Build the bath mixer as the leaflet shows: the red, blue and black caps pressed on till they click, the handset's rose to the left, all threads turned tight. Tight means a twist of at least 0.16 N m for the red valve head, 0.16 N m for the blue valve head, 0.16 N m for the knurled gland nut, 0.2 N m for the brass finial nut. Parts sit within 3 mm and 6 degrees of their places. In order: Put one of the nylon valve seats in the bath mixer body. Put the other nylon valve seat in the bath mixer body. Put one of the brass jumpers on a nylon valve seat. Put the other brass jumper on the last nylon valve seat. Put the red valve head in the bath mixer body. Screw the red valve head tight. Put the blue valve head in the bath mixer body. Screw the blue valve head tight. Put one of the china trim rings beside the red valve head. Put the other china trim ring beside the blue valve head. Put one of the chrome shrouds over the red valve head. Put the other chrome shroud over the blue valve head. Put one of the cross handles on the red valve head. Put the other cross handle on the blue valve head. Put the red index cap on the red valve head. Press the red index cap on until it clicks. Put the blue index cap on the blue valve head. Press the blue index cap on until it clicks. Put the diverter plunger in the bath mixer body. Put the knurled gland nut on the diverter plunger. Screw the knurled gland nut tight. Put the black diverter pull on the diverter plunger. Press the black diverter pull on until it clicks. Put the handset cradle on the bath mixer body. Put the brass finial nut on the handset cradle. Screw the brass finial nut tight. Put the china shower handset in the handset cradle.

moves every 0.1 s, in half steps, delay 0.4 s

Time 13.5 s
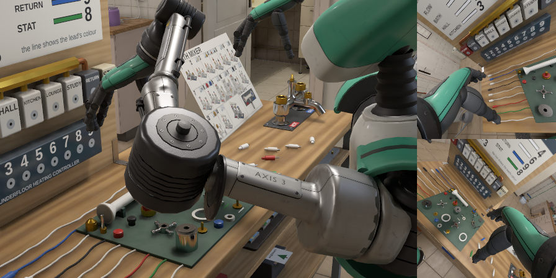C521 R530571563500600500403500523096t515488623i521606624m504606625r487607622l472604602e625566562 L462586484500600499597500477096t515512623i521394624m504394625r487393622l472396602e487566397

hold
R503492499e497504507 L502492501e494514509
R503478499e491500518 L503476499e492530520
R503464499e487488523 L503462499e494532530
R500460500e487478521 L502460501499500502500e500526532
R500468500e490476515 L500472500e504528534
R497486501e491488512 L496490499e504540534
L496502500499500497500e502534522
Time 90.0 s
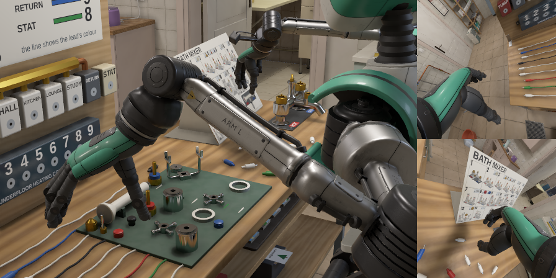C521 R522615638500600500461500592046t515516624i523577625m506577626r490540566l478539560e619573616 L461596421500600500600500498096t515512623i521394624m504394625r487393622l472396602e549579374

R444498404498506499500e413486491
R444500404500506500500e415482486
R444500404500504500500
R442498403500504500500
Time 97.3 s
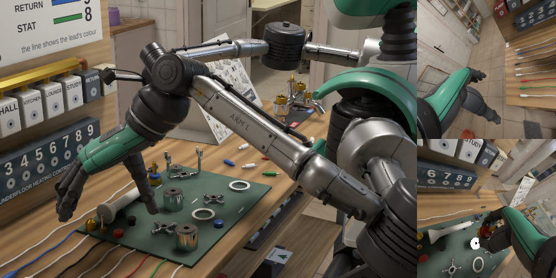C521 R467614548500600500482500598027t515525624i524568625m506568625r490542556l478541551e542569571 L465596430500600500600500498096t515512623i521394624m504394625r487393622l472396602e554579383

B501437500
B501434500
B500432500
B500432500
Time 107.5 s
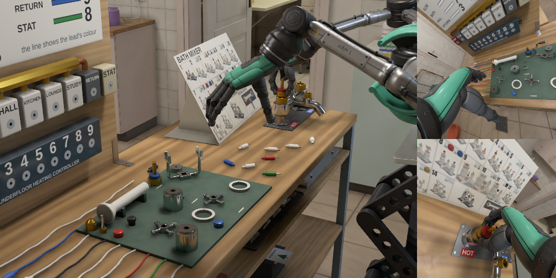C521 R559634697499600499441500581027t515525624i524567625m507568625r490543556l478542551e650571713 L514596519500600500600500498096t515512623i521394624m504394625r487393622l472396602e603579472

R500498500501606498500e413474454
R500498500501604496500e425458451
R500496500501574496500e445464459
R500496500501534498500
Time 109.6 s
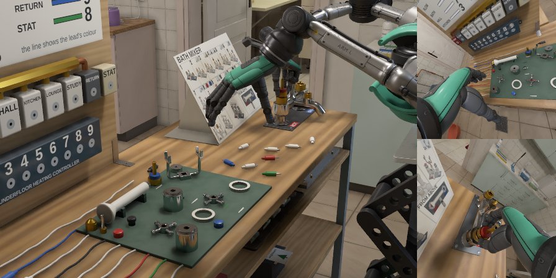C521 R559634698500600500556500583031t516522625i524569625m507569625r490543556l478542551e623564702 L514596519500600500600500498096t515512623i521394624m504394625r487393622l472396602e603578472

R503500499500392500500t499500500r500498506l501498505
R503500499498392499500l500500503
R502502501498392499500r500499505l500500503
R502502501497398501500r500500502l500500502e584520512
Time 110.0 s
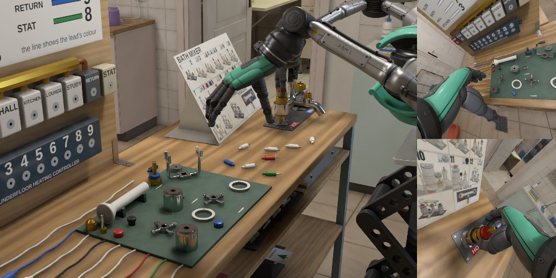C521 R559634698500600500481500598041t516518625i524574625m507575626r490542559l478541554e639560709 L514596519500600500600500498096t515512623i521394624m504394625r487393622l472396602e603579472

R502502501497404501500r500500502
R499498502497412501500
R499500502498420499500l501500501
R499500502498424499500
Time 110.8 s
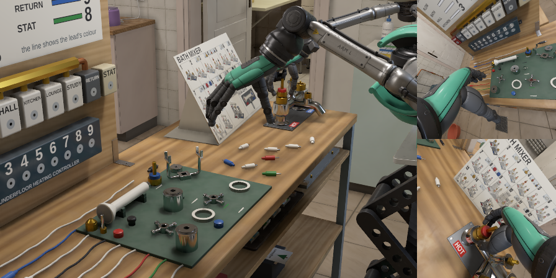C521 R559634697501600501400501493042t515518625i524575625m507575626r490540566l479540559e663568714 L514596519500600500600500498096t515512623i521394624m504394625r487393622l472396602e603579472

R499500497498396499500
R499500497496390499500e405512486
R498498499499388497500
R498498499499388497500
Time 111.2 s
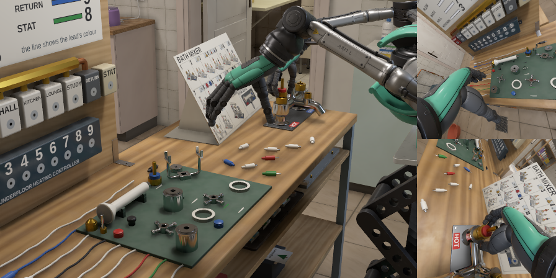C521 R559634698500600501422501438042t515518625i524575625m507575626r490540566l479539560e656573714 L514596519500600500600500498096t515512623i521394624m504394625r487393622l472396602e603579472

R501500498499390497500e394502458
R501500498501390498500
R500496500503398499500
R500500500501436496500
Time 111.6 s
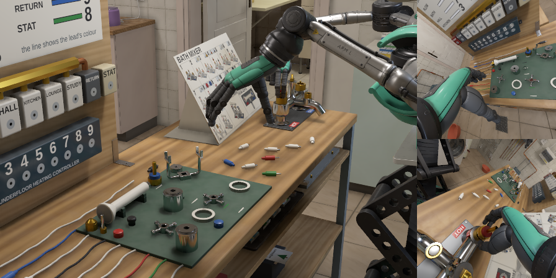C521 R559634698499600500492500400042t515518625i524575625m507575626r490540566l479539560e635576710 L514596519500600500600500498096t515512623i521394624m504394625r487393622l472396602e603579472

R500500500501476496500
hold
hold
hold
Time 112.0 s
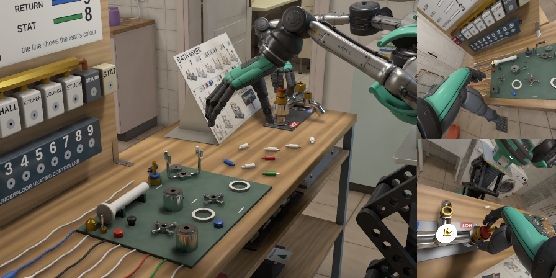C521 R559634697499600499564500423042t515518625i524575625m507575626r490540566l479539560e620576702 L514596519500600500600500498096t515512623i521394624m504394625r487393622l472396602e603579472

hold
R500500500
hold
hold
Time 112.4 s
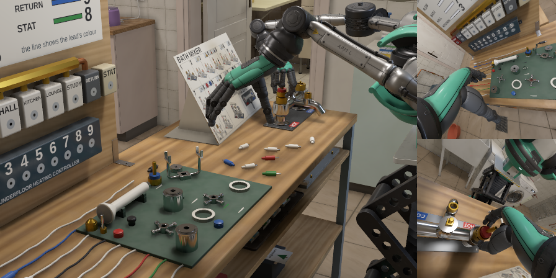C521 R559634698500600500566500425042t515518625i524575625m507575626r490540566l479539560e619576701 L514596519500600500600500498096t515512623i521394624m504394625r487393622l472396602e603579472

Rt500506500i500495500m500494500
R502502501i500489500m500489500
R502502501500502500500t500506500i500495500m500494500
Rt500505500i500495500m500495500
R500500500502504501500t501506499i499499500m499497499r500500499l500500499
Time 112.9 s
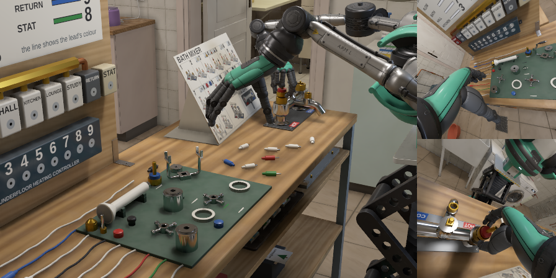C521 R559634698500600500566500425039t515520625i524574625m507574626r490540566l479539560e619576701 L514596519500600500600500498096t515512623i521394624m504394625r487393622l472396602e603579472

R500500500502514501500t501511497i499496499m499495498r500500497l500500498
R500502500500550500500t502515496i499494498m499493497l501500497e533496520
R500502500499588502500r500500497
R502500501499606502500t501516496i499493498m500491497r500500497l501501497e587496546
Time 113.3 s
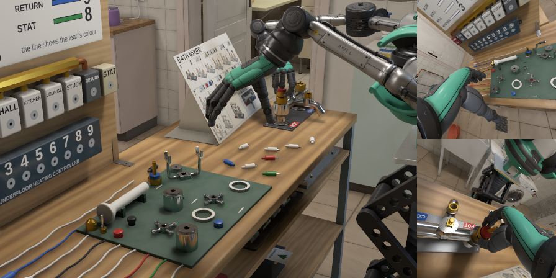C521 R559634698500600501563501423029t515524625i524568626m506568626r490540566l479539559e620576701 L514596519500600500600500498096t515512623i521394624m504394625r487393622l472396602e603579472

R502500501499610502500r500500497
R502500501499610502500r500500497l500500498
R502500501499612502500r500500497l500500498e605490527
R501500503501612503500
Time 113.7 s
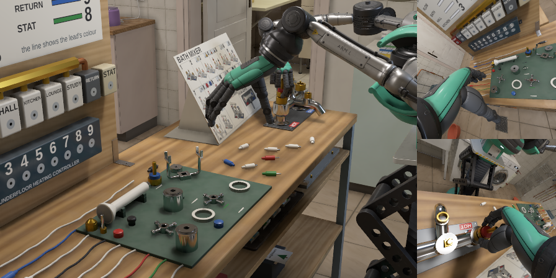C521 R559634698500600501515501401027t515525624i524567625m506568625r490540562l479539556e631576708 L514596519500600500600500498096t515512623i521394624m504394625r487393622l472396602e603579472

R501500503501608503500r500501498l500501498
R501500503501598503500e568482503
R501500503501586503500
R501500503501580503500t501514497r500501499l500501499
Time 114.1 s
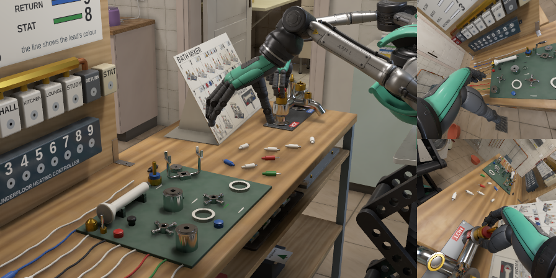C521 R559634697501600501430501429027t515525624i524567625m506568625r490540559l479540553e653574714 L514596519500600500600500498096t515512623i521394624m504394625r487393622l472396602e603579472

R502500501499578502500
R502500501500578500500e506504500 Le500502500
R502498501502582501500r499501499l500501499
R501498503504590501500
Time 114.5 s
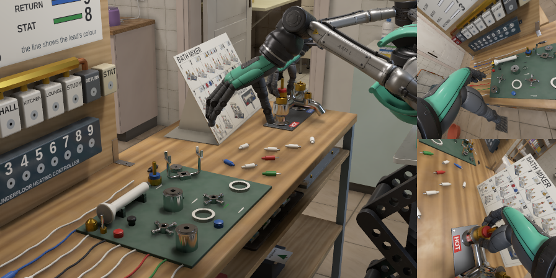C521 R559635697500600500403500478027t515526624i524567625m506568626r490541558l479541552e663571714 L514596519500600500600500498096t515512623i521394624m504394625r487393622l472396602e603579472

R501498503502596501500
R502498501502604501500
R502498501502608501500e408484487
R501498503502610501500
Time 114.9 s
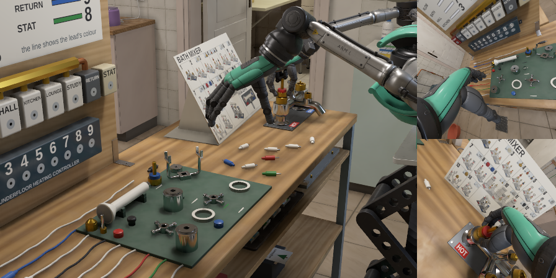C521 R559635697500600499411500546027t515526624i524568625m506568626r490542556l478542551e662571714 L514596519500600500600500498096t515512623i521394624m504394625r487393622l472396602e603579472

R502496501503610499500e397492472
R500496500501610498500
R500498500500610500500e412504463
R503498499502610501500e422488458
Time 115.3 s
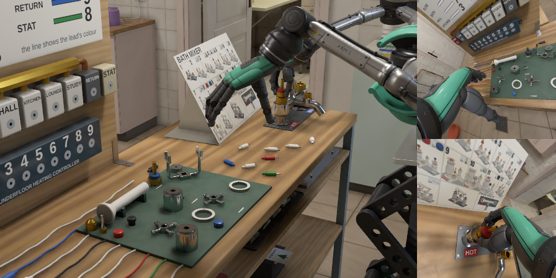C521 R559635698499600499462500592027t516525625i524567625m506568626r490542556l478542551e644568712 L514596519500600500600500498096t515512623i521394624m504394625r487393622l472396602e603579472

R503498499503598499500e434466454
R503496499503560499500
hold
hold
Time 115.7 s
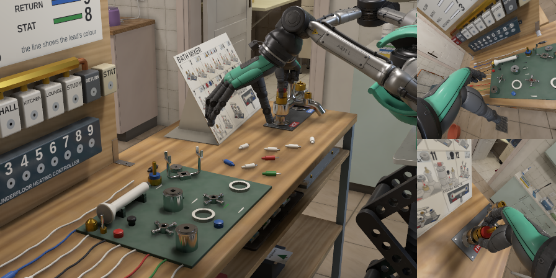C521 R559635698499600500550500587027t516525625i524567625m506568626r490542556l478542551e625568704 L514596519500600500600500498096t515512623i521394624m504394625r487393622l472396602e603579472

Rt499514497m500491497r500501499
Rt499507499i499497500m500496499r500501500
R503498499500498500500t500501500i500501500m500501500r500499500
R503498499500494500500t500499500i500501500m500501500r500499500
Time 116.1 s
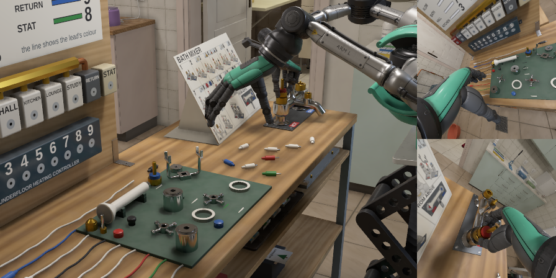C521 R559635698500600501564500577027t515525625i524567625m506568626r490542556l478542551e620565700 L514596519500600500600500498096t515512623i521394624m504394625r487393622l472396602e603579472

R502500501500484500500t500499500i500502500m500502500
R502500501498448499500t500498500i500502500m500502500e526486515
R500500500498410499500t500497500i500503500m500503500
R502500501500394500500t499494499i500505499m500506499r500499504l500499501e571476533
R502498501500390500500i500504500l501498505
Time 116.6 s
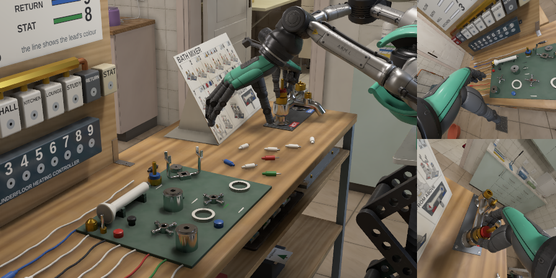C521 R559635698500600501562500578031t516523625i524569625m507569626r490542556l478542551e621565701 L514596519500600500600500498096t515512623i521394624m504394625r487393622l472396602e603579472

R500498500500390500500t499498499i500503500r500499507l500498504
R501502498500390500500m500501500l501498505e599510533
R500500500500390500500t500501500r500500504l501499504
R500500500500390500500m500499500r500500502l501500504e598520520
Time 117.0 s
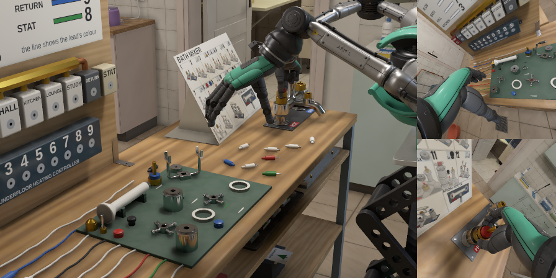C521 R559635698500600500492500600042t515518624i524574625m507575625r490541559l478541552e634561707 L514596519500600500600500498096t515512623i521394624m504394625r487393622l472396602e603579472

R502498501500396500500r500500502l500500502
R502498501498404499500l500500501
R501500503497412501500
R499500502497420501500
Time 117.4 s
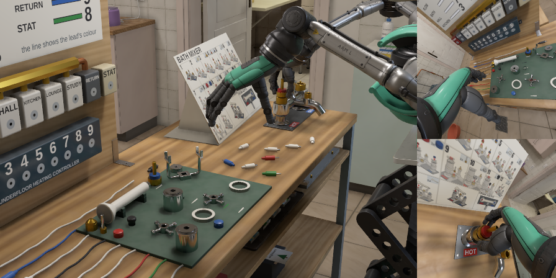C521 R559635698501600501422500562043t515518624i524575625m507576625r490540565l479539558e655564713 L514596519500600500600500498096t515512623i521394624m504394625r487393622l472396602e603579472

R499500502497424501500
R499500502498422499500e492526503 Le500500500
R499500502498420499500
R497498501497418501500
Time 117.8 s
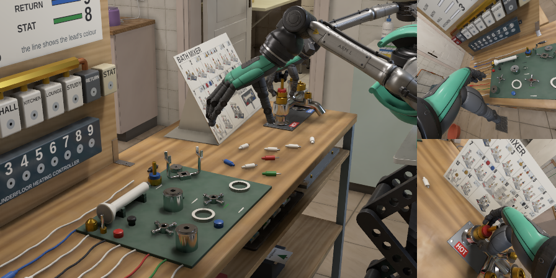C521 R559635697501600501400501500042t515518624i524575625m507575625r490540566l479539559e664567714 L514596519500600500600500498096t515512623i521394624m504394625r487393622l472396602e603579472

R497498501497408501500
R498500499498396499500
R499500497498390499500e405508486
R499500497499390497500
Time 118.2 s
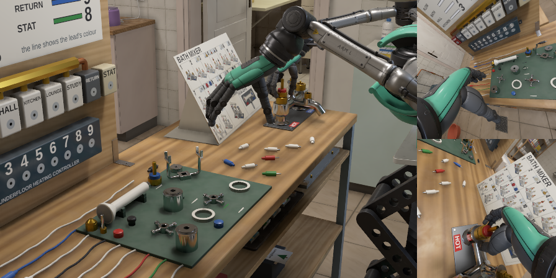C521 R559635698501600501413501451042t515518624i524575625m507575625r490540566l479539559e659572714 L514596519500600500600500498096t515512623i521394624m504394625r487393622l472396602e603579472

R500498500499390497500
R500500500499390497500e396506458
R500500500501390498500
R500498500503396497500
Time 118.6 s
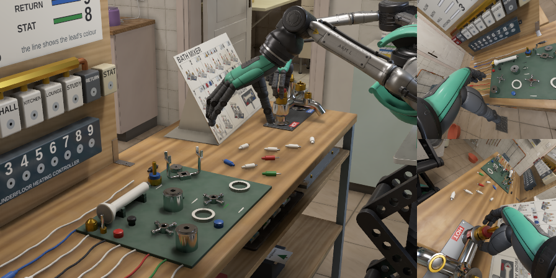C521 R559635698499600501471500404042t515518624i524575625m507575625r490540566l479539559e641575712 L514596519500600500600500498096t515512623i521394624m504394625r487393622l472396602e603579472

R500498500503434497500
hold
hold
R502500501501500498500
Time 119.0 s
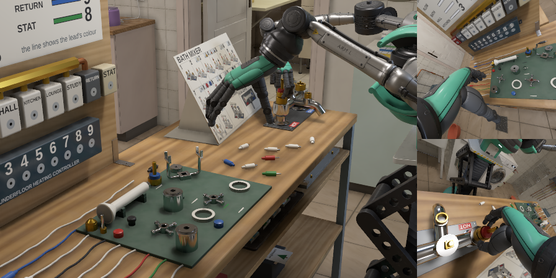C521 R559635698499600499550500413042t515518624i524575625m507575625r490540566l479539559e622576703 L514596519500600500600500498096t515512623i521394624m504394625r487393622l472396602e603579472

hold
R500500500
Rt500502500i500498500m500497500
Rt500508500i500492500m500492500
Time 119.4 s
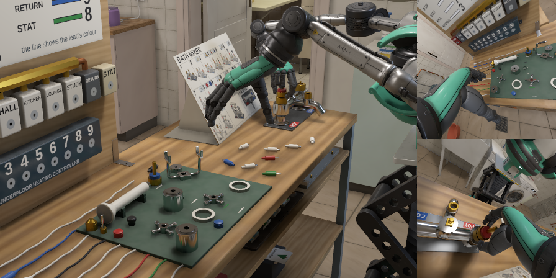C521 R559635698500600500566500425042t515518624i524575625m507575625r490540566l479539559e619576701 L514596519500600500600500498096t515512623i521394624m504394625r487393622l472396602e603579472

Rt500502500i500498500m500498500
R500500500502502501500t500505499i499498499m500498499r500500499
Rt501510498i499497499m500497498r500500497l500500498
R500498500500504500500t501515497i499493499m500493498l501500497
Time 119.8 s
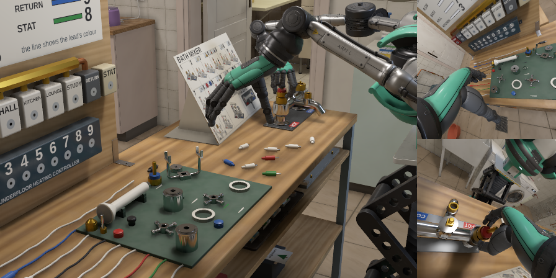C521 R559635697500600500566500425039t515519624i524574625m506573625r490540566l479539559e619576701 L514596519500600500600500498096t515512623i521394624m504394625r487393622l472396602e603579472

R500498500500514500500r500500497e505496504
R500498500499550502500r500500497l501501497
R503498499499588502500i499494499m499494499e564496539
R504500500499606502500t503513497r500500497l500500498
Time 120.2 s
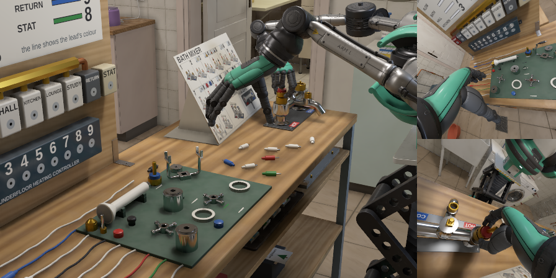C521 R559635698500600501564501423029t515525624i523569625m507569624r490540563l479539557e620576701 L514596519500600500600500498096t515512623i521394624m504394625r487393622l472396602e603579472

R502500501499610502500l500500498e601494543
R502500501499612502500r500501497l500500498
R502500501499612502500
R502500501501612503500r500501498l500501498e605488518
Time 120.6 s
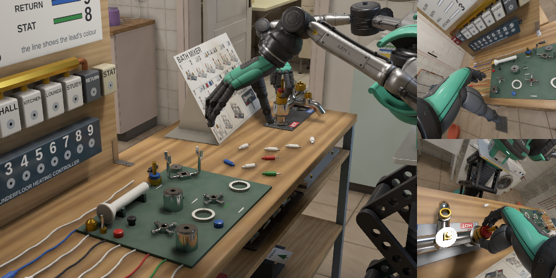C521 R559635698500600501525501403028t513525624i523568625m506568624r490540561l479540555e631576708 L514596519500600500600500498096t515512623i521394624m504394625r487393622l472396602e603578472

R503500499501608503500
R503498499499598504500e568480503
R502498501499586502500r499501499l500501499
R503500499501580503500
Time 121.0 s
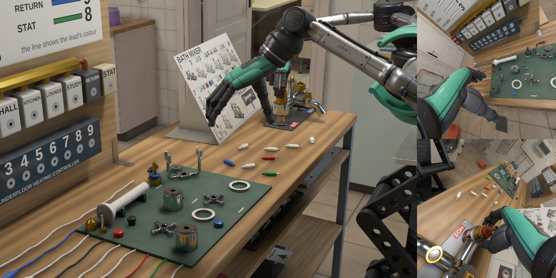C521 R559635698501600501438502422027t514526624i523568625m506568625r490541557l479540552e652574714 L514596519500600500600500498096t515512623i521394624m504394625r487393622l472396602e603579472

R501500498501578503500e519494501
R501498498501580503500i499492498m500494498r500502500e506506500 Le500500500
R501498498502584501500
R498498499502590501500
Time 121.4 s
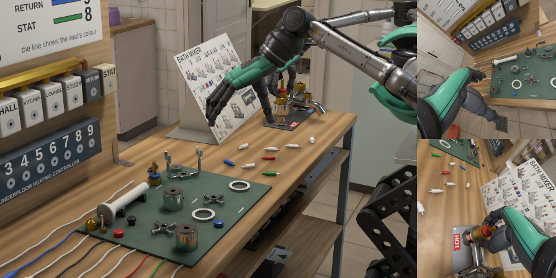C521 R559635698501600500405501470027t514526624i523569625m506568625r490542556l478541551e663570714 L514596519500600500600500498096t515512623i521394624m504394625r487393622l472396602e603579472

R498498499501596503500
R498496499501602503500e425482494
R498496499502608501500
R497496501502610501500
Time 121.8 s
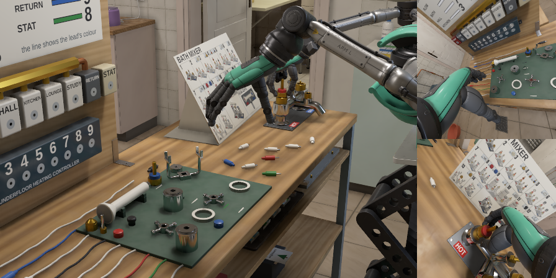C521 R559635698500600500405500530027t514526624i524569625m506568625r490543556l478542551e661570714 L514596519500600500600500498096t515512623i521394624m504394625r487393622l472396602e603579472

R497496501502612501500e397494472
R498496499503612499500
R498496499503612499500e408504461
R500496500502610501500e418490457
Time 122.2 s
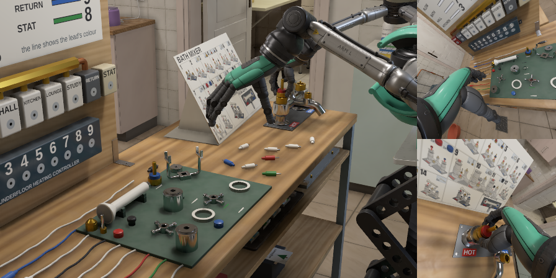C521 R559635698500600499452500588027t515526624i524568625m506567625r490543556l478542551e644568712 L514596519500600500600500498096t515512623i521394624m504394625r487393622l472396602e603579472

R500496500502600501500e432468454
R499496502501562498500
R499494502
hold
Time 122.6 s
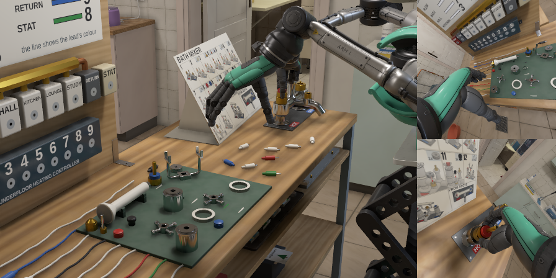C521 R559635697499600500541500591027t514525624i523568625m506567625r490543556l478542551e625567704 L514596519500600500600500498096t515512623i521394624m504394625r487393622l472396602e603579472

hold
R499496502t503509498i499496499m500497499
R499496502502498501500t501503500i500499500m500499500
R499498502502496501500t500499500i500501500m500501500
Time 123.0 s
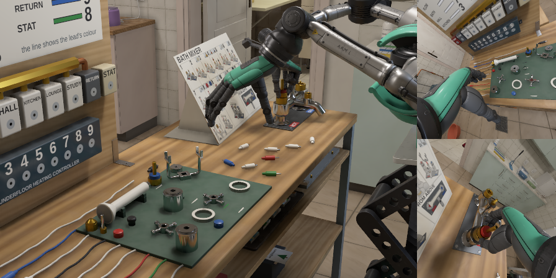C521 R559635697500600500564500577027t514525624i523568625m506567625r490543556l478542551e620565700 L514596519500600500600500498096t515512623i521394624m504394625r487393622l472396602e603579472

R499498502500486500500t500499500i500501500m500501500
R499500502500448500500t500499500i500502500m500502500e526480515
R500500500500412500500t500498500i500503500m500503500
R503498499499394497500t500496500i500504500m500505500r500499502l500499501
